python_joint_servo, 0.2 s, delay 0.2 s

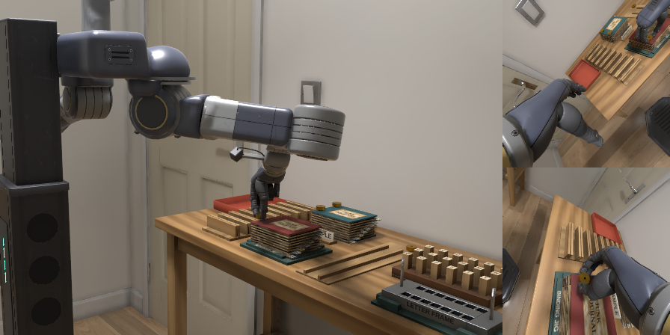R joints 50 84 -102 108 89 -43 -14, 422 -74 81, 1 1 -100, 36 93 1, 18, tips 15 29 124, 24 61 125, 7 64 125, -10 43 56, -22 42 51. L joints 88 79 -46 131 98 -103 27, 307 276 259, -12 0 -99, -96 24 12, 96, tips 15 12 123, 21 -106 124, 4 -106 125, -13 -107 122, -28 -104 102. Torso joints 570. Base. Camera -396 -1170 443, 57 80 -18, 81 -58 2
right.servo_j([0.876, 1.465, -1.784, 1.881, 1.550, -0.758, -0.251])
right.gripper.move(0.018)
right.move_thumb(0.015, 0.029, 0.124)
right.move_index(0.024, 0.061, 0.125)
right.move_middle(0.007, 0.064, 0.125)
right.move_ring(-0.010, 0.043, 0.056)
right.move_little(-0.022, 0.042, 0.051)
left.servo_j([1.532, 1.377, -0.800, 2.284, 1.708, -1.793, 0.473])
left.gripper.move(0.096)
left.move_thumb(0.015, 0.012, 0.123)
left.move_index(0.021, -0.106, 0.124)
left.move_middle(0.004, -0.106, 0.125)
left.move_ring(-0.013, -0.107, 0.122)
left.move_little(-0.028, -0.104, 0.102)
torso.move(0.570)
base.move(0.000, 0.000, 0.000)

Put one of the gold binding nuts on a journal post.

right.servo_j([0.880, 1.471, -1.818, 1.936, 1.353, -0.719, 0.040])
right.gripper.move(0.004)
right.move_thumb(0.016, 0.041, 0.121)
right.move_index(0.023, 0.056, 0.124)
right.move_middle(0.007, 0.058, 0.123)
right.move_ring(-0.010, 0.042, 0.056)
right.move_little(-0.021, 0.042, 0.051)
